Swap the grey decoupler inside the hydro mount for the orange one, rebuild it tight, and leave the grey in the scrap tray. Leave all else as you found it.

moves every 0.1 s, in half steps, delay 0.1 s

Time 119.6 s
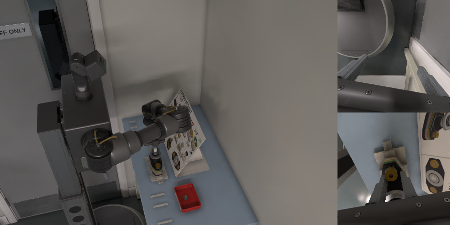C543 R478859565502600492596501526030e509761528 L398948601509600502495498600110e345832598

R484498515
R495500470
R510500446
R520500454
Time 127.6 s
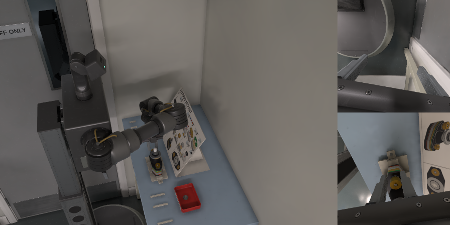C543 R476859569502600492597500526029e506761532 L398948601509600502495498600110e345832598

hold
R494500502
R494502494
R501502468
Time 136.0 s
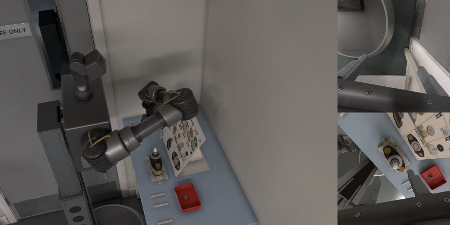C543 R479819556500600500599500484060e514725512 L398948601509600502495498600110e345832598

hold
hold
hold
hold
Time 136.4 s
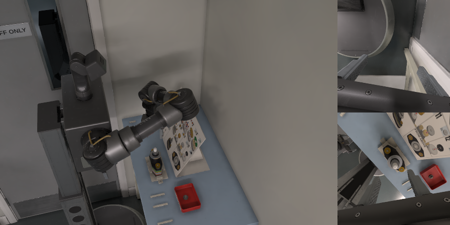C543 R479819556500600500599500484060e514725512 L398948601509600502495498600110e345832598

hold
R500500500
done
